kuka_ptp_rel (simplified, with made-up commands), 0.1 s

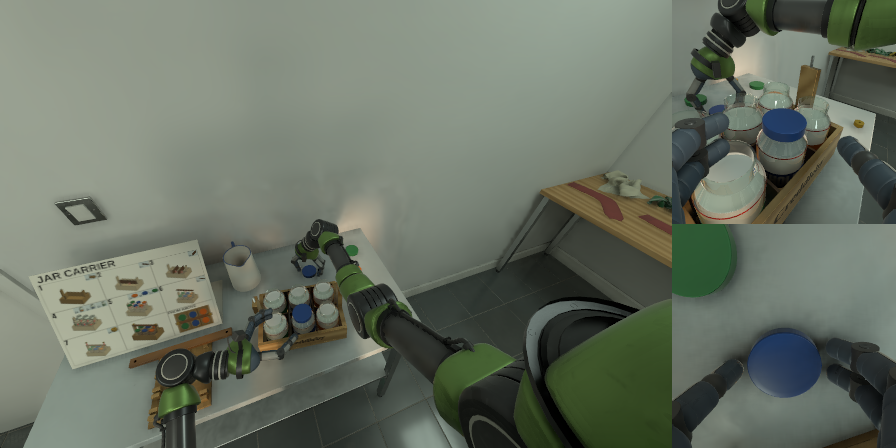R joints -2 43 46 36 -69 115, 741 -141 17, 0 0 -100, -50 -87 0, 66, tips 0 -42 146, 12 41 146, -12 42 146. L joints 2 -6 110 84 -104 20, 469 6 157, 49 -85 -21, -87 -50 0, 86, tips 0 52 145, 12 -51 146, -12 -51 147. Torso joints 634. Base. Head -20 41. Camera 113 -29 808, 71 -26 -66, -34 -94 0

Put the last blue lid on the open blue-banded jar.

R: GRIP(37.5)
R: SET_thumb({thumb_x 0.0, thumb_y 2.1, thumb_z 0.0})
R: SET_index({index_x 0.0, index_y -1.7, index_z 0.0})
R: SET_middle({middle_x 0.0, middle_y -1.3, middle_z 0.0})
